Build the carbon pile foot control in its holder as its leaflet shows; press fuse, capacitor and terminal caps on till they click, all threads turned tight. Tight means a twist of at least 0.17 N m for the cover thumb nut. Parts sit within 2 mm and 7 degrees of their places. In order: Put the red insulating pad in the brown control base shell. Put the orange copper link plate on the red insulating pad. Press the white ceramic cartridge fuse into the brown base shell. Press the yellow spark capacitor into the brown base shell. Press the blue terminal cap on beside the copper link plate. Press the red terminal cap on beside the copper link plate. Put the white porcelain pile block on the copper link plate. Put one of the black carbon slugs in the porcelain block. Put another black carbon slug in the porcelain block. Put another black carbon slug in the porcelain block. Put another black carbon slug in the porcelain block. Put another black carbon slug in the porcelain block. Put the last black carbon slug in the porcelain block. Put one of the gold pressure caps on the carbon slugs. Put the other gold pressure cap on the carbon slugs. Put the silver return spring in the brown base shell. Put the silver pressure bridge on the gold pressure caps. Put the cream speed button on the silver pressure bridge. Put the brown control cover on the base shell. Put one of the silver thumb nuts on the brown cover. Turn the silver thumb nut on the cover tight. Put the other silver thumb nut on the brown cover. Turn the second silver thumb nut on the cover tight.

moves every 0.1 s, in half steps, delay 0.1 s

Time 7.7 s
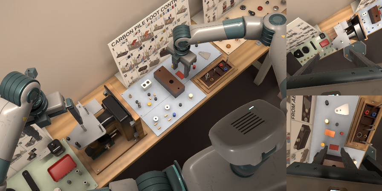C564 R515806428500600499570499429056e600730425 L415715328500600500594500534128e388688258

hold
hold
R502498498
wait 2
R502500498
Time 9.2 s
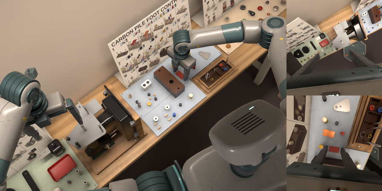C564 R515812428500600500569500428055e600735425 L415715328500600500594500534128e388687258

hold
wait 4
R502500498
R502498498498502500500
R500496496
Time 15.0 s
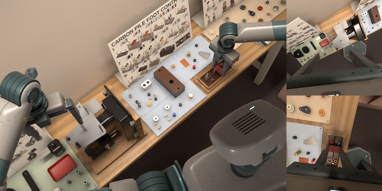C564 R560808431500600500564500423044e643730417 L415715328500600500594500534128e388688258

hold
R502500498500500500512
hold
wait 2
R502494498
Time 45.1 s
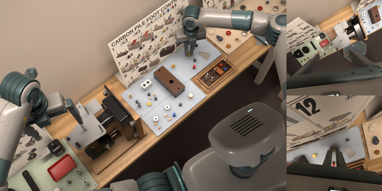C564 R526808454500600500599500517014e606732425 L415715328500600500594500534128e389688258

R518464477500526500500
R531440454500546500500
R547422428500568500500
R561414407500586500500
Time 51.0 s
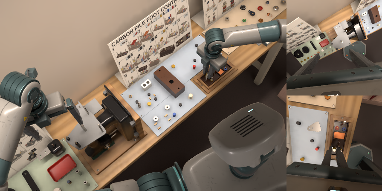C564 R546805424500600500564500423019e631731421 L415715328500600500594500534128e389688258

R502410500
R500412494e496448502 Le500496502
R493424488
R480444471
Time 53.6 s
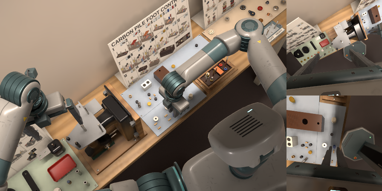C564 R506803376500600500564500423019e576732422 L415715328500600500594500534128e390687258

R500508498
R500522498
R500530500
R502530500
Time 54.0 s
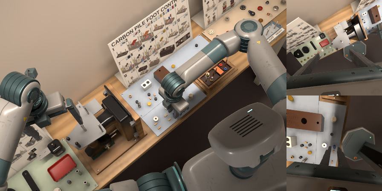C564 R505806375500600500564500423025e576734422 L415715328500600500594500534128e390687258

R502524500
hold
hold
hold
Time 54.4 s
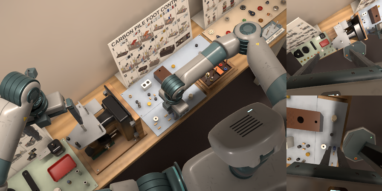C564 R505809376500600500564500423025e576737422 L415715328500600500594500534128e390687258

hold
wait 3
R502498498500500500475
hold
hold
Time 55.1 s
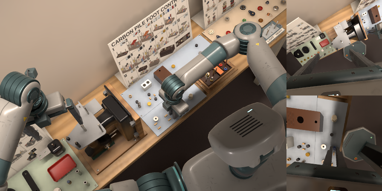C564 R505809376500600500564500423012e576737422 L415715328500600500594500534128e390687258

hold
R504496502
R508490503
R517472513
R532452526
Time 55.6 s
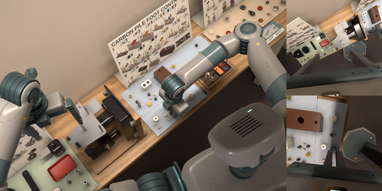C564 R506809376500600500564500423011e576736422 L415715328500600500594500534128e390687258

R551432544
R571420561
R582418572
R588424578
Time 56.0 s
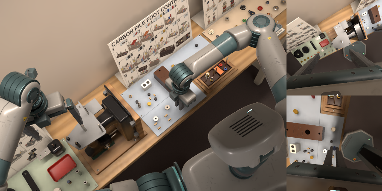C564 R515796385500600500564500423012e590727425 L415715328500600500594500534128e390687258

R592440579
R592462581
R594480581500500500500
R594492583e620488489
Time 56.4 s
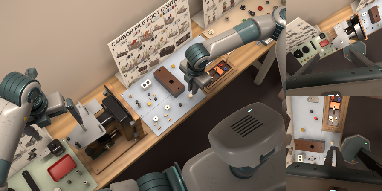C564 R528789396500600500564500423011e606723426 L415715328500600500594500534128e390687258

R594496583
R592498583
R592502581
R592506581
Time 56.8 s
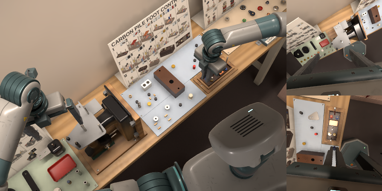C564 R545789412500600499564500423011e629722422 L415715328500600500594500534128e389687257

R594518581
R592534581
R586550576
R575558567
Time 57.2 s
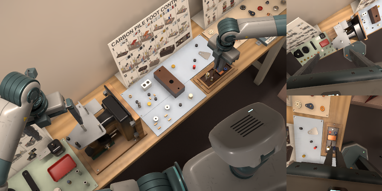C564 R559794425500600499564499423011e644725417 L415715328500600500594500534128e389687257

R558552550
R539538533
R523522516
R511510507
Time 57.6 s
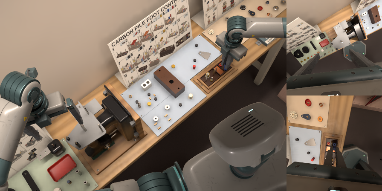C564 R567801432500600499564500423011e650728414 L415715328500600500594500534128e389687257

hold
hold
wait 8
R500502498
R500506498
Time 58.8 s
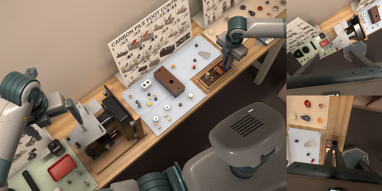C564 R567801432500600500564500423011e650729414 L415715328500600500594500534128e389687257

R500512498
R502516498e494500502
R502516498e494500502
R502512500e500504500
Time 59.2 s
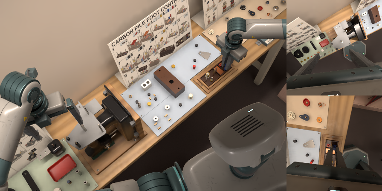C564 R567804432500600500564500423011e650729414 L415715328500600500594500534128e390687258

Re500502500
hold
hold
hold
hold
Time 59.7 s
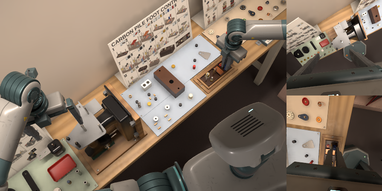C564 R567805432500600500564500423011e650729414 L415715328500600500594500534128e389687257

R500502498
R500506498
R500508498
R502508498
R502508500
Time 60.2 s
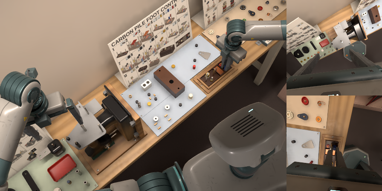C564 R567806432500600500564500423011e650730414 L415715328500600500594500534128e389687257

R502508500
R502512500
R502514500
hold
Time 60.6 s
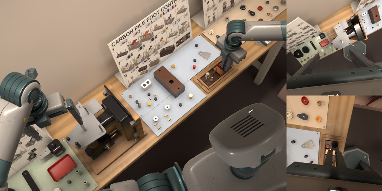C564 R567806432500600500564500423011e650730414 L415715328500600500594500534128e389687258

hold
R502508498
R502504498
R502502498
R502500498
hold
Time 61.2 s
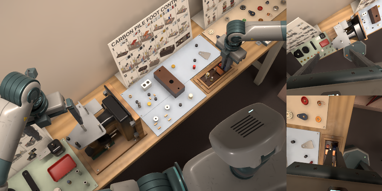C564 R567806432500600500564500423011e650730414 L415715328500600500594500534128e389687258

hold
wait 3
R500500500500500500513
hold
hold
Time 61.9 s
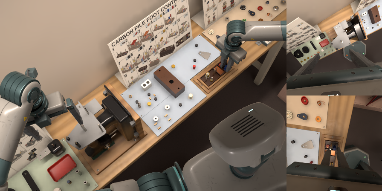C564 R567807432500600500564500423024e649730414 L415715328500600500594500534128e389687257

hold
R502494498
R502486498
R500470498
R496446498
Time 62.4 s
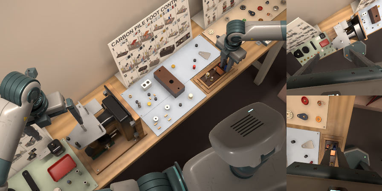C564 R567806432500600500564500423024e650730414 L415715328500600500594500534128e389687257

R484434501
R462434503
R434448507
R408468509
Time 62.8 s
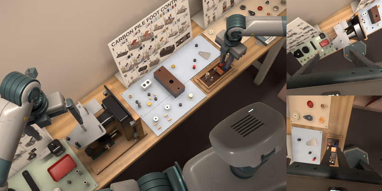C564 R563796432500600500564500423024e645725417 L415715328500600500594500534128e389687257

R388490510
R378510511
R380530509e380514531
R392546508
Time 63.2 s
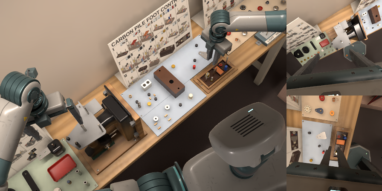C564 R545795435500600499564499423024e627726423 L415715328500600500594500534128e389687258

R416550506
R446540504
R472526502
hold
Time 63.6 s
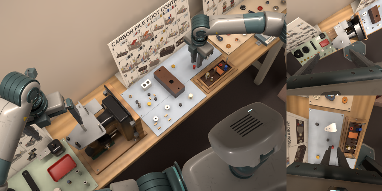C564 R532802436501600499564499423024e616729425 L415715328500600500594500534128e389687257

R496504500
hold
hold
hold
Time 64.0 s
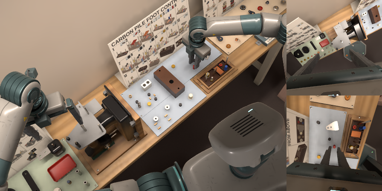C564 R531803436500600500564500423024e615730425 L415715328500600500594500534128e389687257

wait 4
R504498500
hold
hold
hold
R504504498
R504510500
